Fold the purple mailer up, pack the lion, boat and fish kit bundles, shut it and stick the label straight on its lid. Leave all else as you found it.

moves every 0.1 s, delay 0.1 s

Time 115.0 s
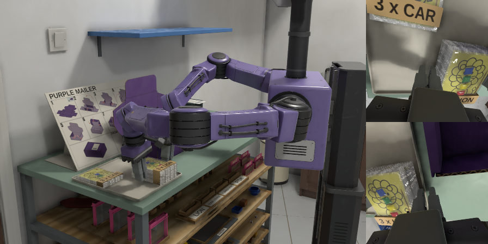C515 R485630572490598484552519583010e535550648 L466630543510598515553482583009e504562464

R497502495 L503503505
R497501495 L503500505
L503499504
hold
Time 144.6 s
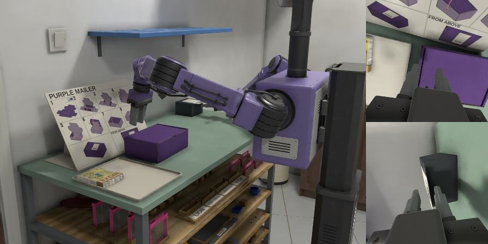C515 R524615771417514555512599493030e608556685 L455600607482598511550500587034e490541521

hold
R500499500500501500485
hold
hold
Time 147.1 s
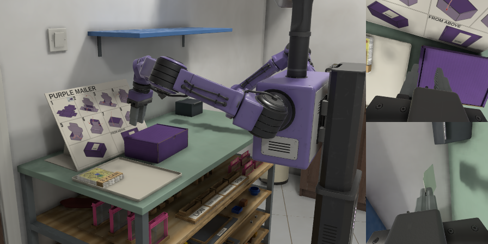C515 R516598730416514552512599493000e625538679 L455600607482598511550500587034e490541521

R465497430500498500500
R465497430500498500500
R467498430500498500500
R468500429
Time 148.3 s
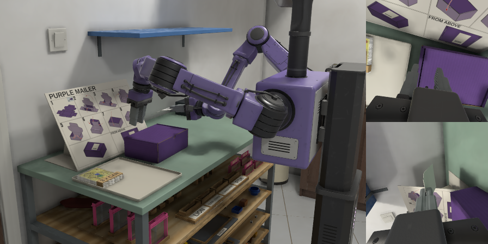C515 R487599658415514550512599494000e578524659 L455600607482598511550500587034e490541521

R491507434
R492508435
R492508435
R493507444
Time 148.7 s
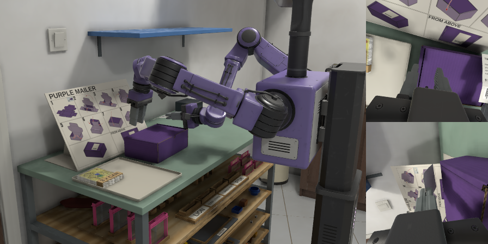C515 R484601636415514550512599494000e565525646 L455600607482598511550500587034e490541521

R496504464
hold
hold
hold
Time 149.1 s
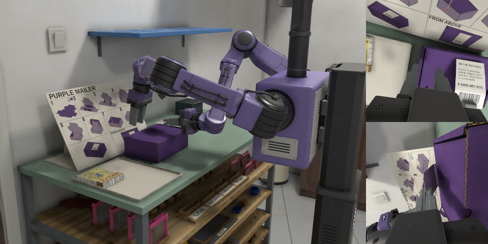C515 R482603624415514550512599494000e559528637 L455600607482598511550500587034e490541521

hold
R502503499 L509503517498500497500
R504506498499500500500 L517507536496500493500
R505511498 L526512553494500491500
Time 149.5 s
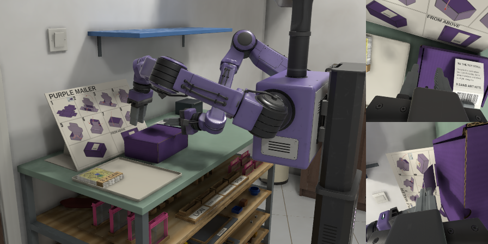C515 R483603623414514550512599494000e559528637 L456601609484598510550500587034e490541522

R504513500 L528515557494500490500e527526573
R504515499 L525519551495500491500e531533568
R504514497 L520521539496500492500
R503513497 L514523525497500494500
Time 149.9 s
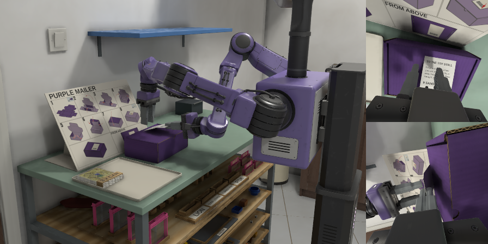C515 R484607623414514550512599493000e557530636 L465606627495600502550500587034e498548546

R503511497 L509522515498500496500
L504520507
L501517503
L499511500
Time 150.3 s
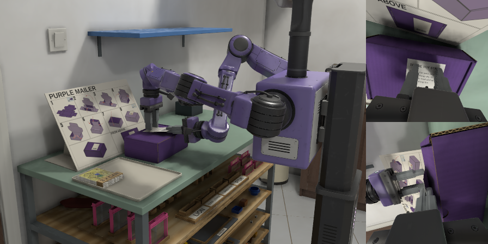C515 R485611623414514550512599493000e555532634 L468613633500600500550500587034e506558558

hold
hold
hold
R500498500500500500513
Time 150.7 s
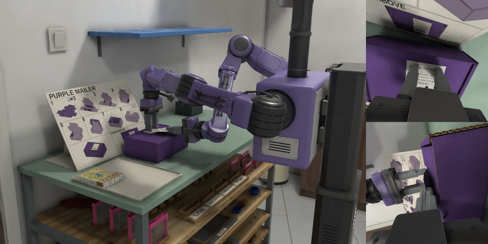C515 R485611623415514550512599493000e555532634 L468614632500600500550500587034e506558558

R501496499
R504495498
R508497495
R514498492
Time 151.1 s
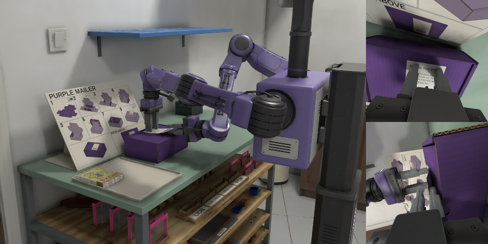C515 R486609622415514550512599493013e555531634 L468614633499600500550500587034e506558558

R519497491 L500503500
R523491500 L500497500
R523484512499500499500 L501491499
R516482528498500498500 L511489494
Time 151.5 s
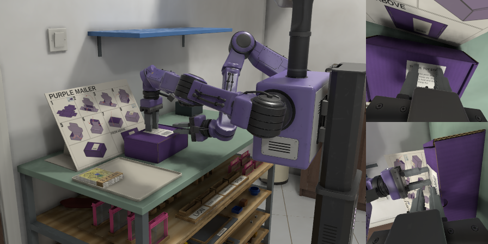C515 R493608620414514550512599493013e556529632 L468614632500600500550500587034e506558558

R508483539497500496500 L523489488
R501486548497500494500 L528495483e475476465
R497486555496500492500 L520506486
R496487562495500491517 L510514493
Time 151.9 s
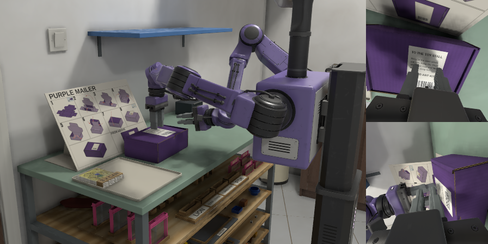C515 R495602634415520549517598490013e567522644 L474611629499600500550500587034e501551550

R496488566493500489500 L504515498
R496490569492500486529
R495492568491499484500 L501496500
R495493560491499486500 L505490497
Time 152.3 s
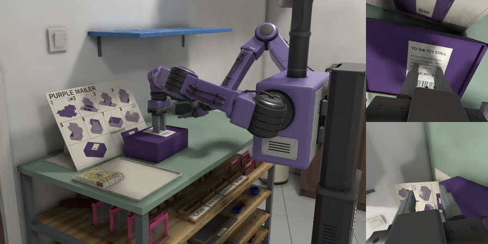C515 R494598656419535547531593483050e587521662 L476615628499600500550500587034e498551547

R496495539493499491500 L518487489
R498497518 L529492482e490481477
L525504484e491490481
L514513490e494500491
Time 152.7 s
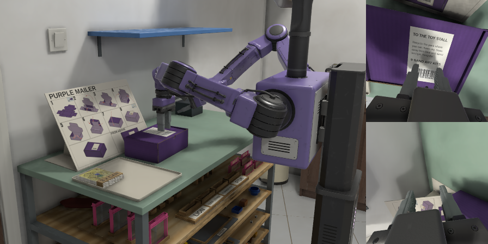C515 R492597669423547543541588476050e599523669 L482612625499600500550500587034e497547543

L504515497e497506499
L501512500
hold
hold
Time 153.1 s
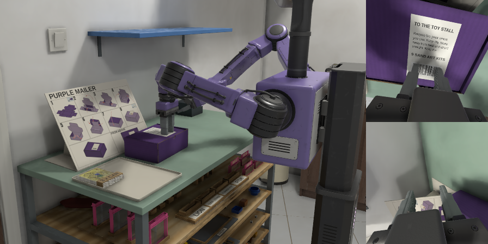C515 R492597669423547543541588476050e599523669 L484615623499600500550500587034e496547541

L500505500
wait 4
R499501501
R498501502
R498502502500500499500
R499501501
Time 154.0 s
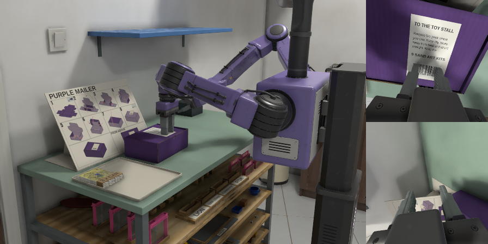C515 R492597669423547543541588476050e599523669 L484615623499600501550500587034e496547541

hold
hold
hold
L500495500
L499484497500500500500
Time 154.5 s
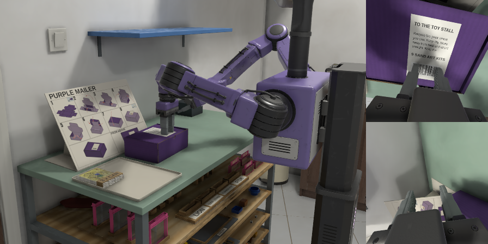C515 R492597669424548543541588476050e599522669 L484615623499600501550500587034e496547541

L493469482502500503500
L486459463504500507506e489471455
L479460447505500509500e486471437
L475466439505500509510e487478430
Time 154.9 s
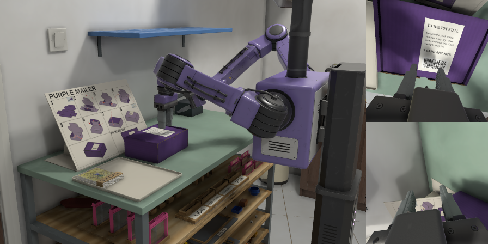C515 R492597670424548543541588476050e599522669 L481605616494600503550500587040e494541534

L472476435505500509500e490486426
L471483433505500509510e494494424
L471487431504500509500e499501423
L472489434504500508500e503506428
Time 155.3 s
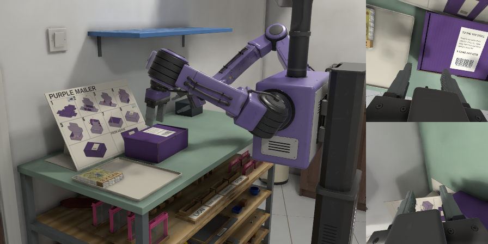C515 R492597669424548543541588476050e599522669 L472597594483598510550500587060e490535509

L480492453503500506500
L489496475
hold
hold
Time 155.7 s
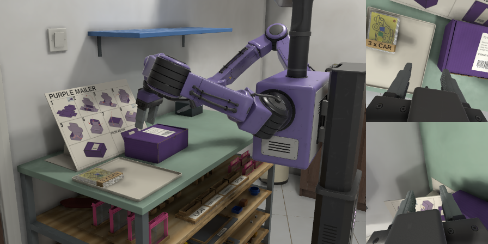C515 R492597669424548543541588476050e599522669 L466594579477596514550499587060e492537489

hold
hold
hold
R500500500
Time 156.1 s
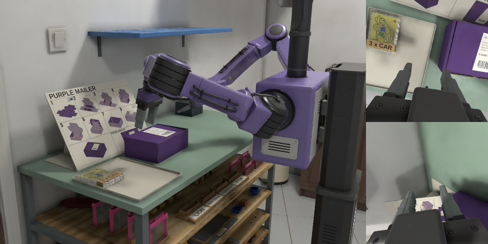C515 R492597669424548543541588476050e599522669 L466594579477596513550500587060e492537489

L500500499
hold
hold
hold
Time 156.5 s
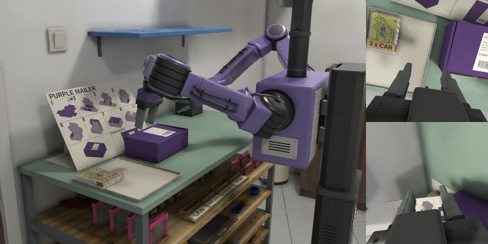C515 R492597669424548543541588476050e599522669 L466594579477596513550500587060e492537489

hold
hold
hold
hold
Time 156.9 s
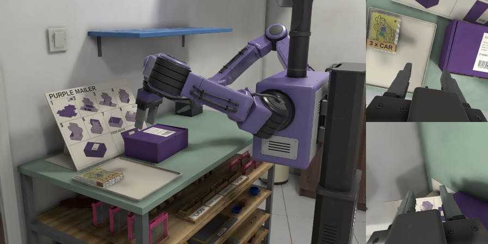C515 R492597669424548543541588476050e599522669 L466594579477596513550500587060e492537489

hold
hold
hold
hold
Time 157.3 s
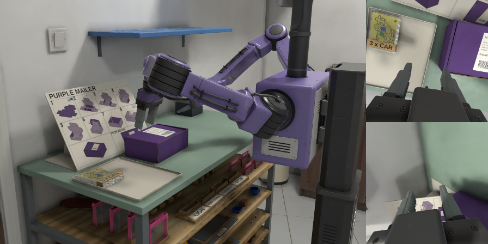C515 R492597669424548543541588476050e599522669 L466594579477596513550500587060e492537489

done
